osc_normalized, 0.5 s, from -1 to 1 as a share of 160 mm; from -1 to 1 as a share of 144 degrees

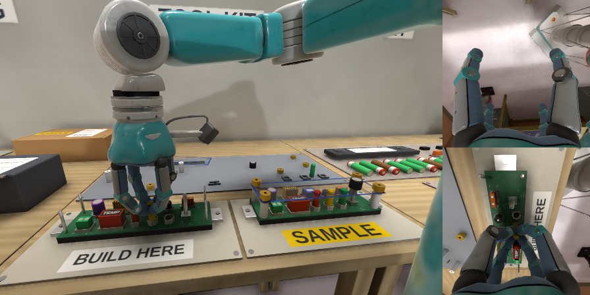R 382 -164 896, 0 0 -100, -12 99 0, 4, tips 0 -8 122, 9 0 121, 0 9 122, -9 0 122. L 311 398 1148, 0 0 -100, 0 -100 0, 126, tips 0 73 123, 73 0 123, 0 -73 123, -73 0 123. Base. Head -46 17. Camera 142 -67 1058, 67 -69 -29, -72 -70 0

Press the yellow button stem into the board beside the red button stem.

[-0.003, 0.005, -0.016, 0.000, 0.000, 0.000, 1.00, 0.000, 0.042, -0.060, -0.046, 0.000, -0.090, 0.000, -0.052, -0.089, 0.053, 0.000, -0.090, 0.000, 0.000, 0.000, 0.000, 0.000, 0.000, -1.00, 0.000, 0.000, 0.000, 0.000, 0.000, 0.000, 0.000, 0.000, 0.000, 0.000, 0.000, 0.000, 0.000, 0.000, 0.000, 0.000, 0.000]
